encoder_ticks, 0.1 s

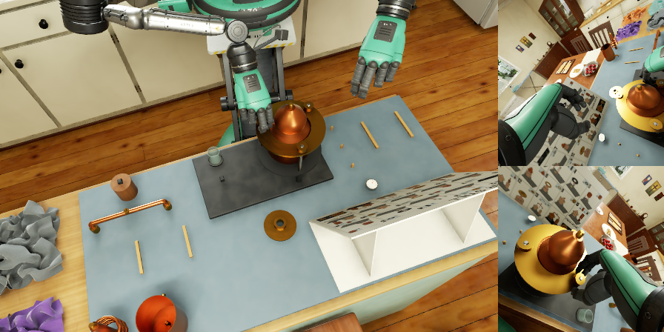R joints 118 34 -107 125 67 -70 84, 417 -8 189, 1 -1 -100, 97 22 0, 31, tips 15 24 125, 24 70 126, 6 69 126, -10 40 66, -21 39 59. L joints 133 70 -105 115 97 -61 19, 479 202 342, 13 -6 -99, -87 47 -14, 27, tips 15 -26 124, 23 -67 125, 7 -68 125, -10 -40 66, -21 -39 59. Torso joints 311. Base. Camera 999 -45 929, -52 -1 -85, 9 99 -7
3389,2438,831,3469,2810,1256,3005,31,15,24,125,24,70,126,6,69,126,-10,40,66,-21,39,59,3558,2839,854,3351,3154,1350,2270,27,15,-26,124,23,-67,125,7,-68,125,-10,-40,66,-21,-39,59,311,0,0,2048

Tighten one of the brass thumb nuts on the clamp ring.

3382,2466,833,3477,2805,1302,2935,31,15,24,125,24,70,126,6,70,125,-10,40,66,-21,39,59,3558,2840,854,3352,3155,1350,2269,27,14,-26,125,23,-68,125,7,-68,125,-10,-40,66,-21,-40,60,311,0,0,2048
